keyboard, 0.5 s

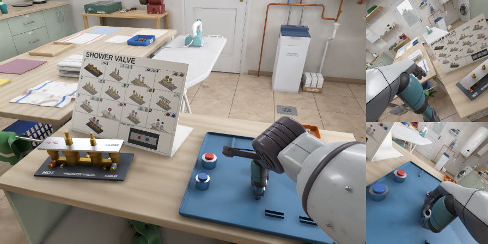R 197 522 534, 0 100 0, 30 0 95, 25, tips 22 34 153, 34 79 155, 9 81 154. L -562 233 646, 0 100 0, -22 0 -98, 119, tips 21 14 152, 30 -130 154, 6 -130 154. Camera 547, 0 51 86, 100 1 0

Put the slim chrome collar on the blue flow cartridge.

R> r1 x19 thumb 2 20 -6 index -2 -8 -3 middle -1 -8 -3
